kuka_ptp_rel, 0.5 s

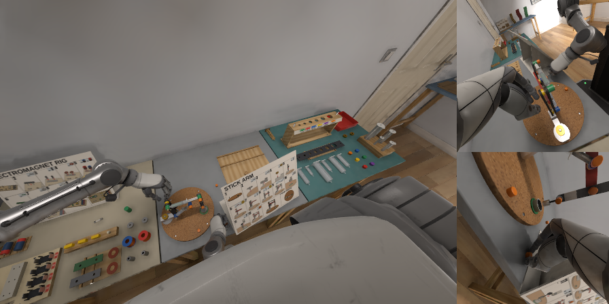R joints -6 13 -73 87 -49 -89 63, 301 -95 16, 5 -56 -83, 100 8 0, 3, tips 16 36 135, 17 64 136, 7 47 80, -11 43 71. L joints 47 54 -69 113 94 -53 -35, 467 130 214, -21 1 -98, 6 100 0, 11, tips 16 -37 134, 25 -64 136, 7 -64 135, -11 -65 131. Torso joints 945. Base. Head -24 52. Camera 122 -29 857, 56 -25 -79, -41 -91 0

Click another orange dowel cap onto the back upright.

R: PTP_REL {A1 0.56, A2 0.48, A3 -0.78, A4 1.03, A5 0.71, A6 -1.08, A7 -0.02}
R: GRIP(0.0)
R: SET_thumb({thumb_x 0.5, thumb_y 1.7, thumb_z -0.2})
R: SET_index({index_x 0.0, index_y -0.5, index_z 0.3})
R: SET_middle({middle_x 0.1, middle_y 0.1, middle_z -5.6})
R: SET_ring({ring_x 0.0, ring_y 0.2, ring_z -5.8})
L: GRIP(11.0)
